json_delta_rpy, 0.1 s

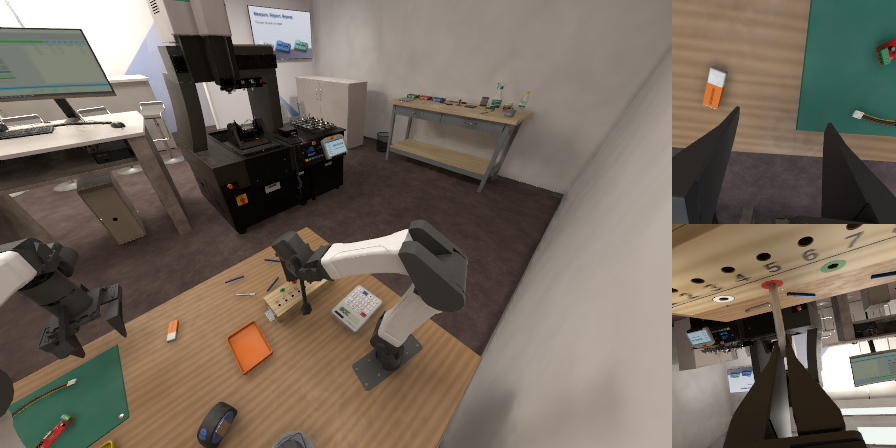R 392 -172 96, 82 -1 -57, 1 100 -1, 4. L 398 293 122, -1 -4 -100, -6 100 -4, 75. Camera -86 -45 658, 67 -41 -62, -52 -85 0

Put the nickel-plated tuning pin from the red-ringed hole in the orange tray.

{"right": {"position": {"x": 0.9, "y": 0.6, "z": 7.0}, "rotation": {"roll": 0.1, "pitch": -0.2, "yaw": 0.0}, "grip": 0.00}}
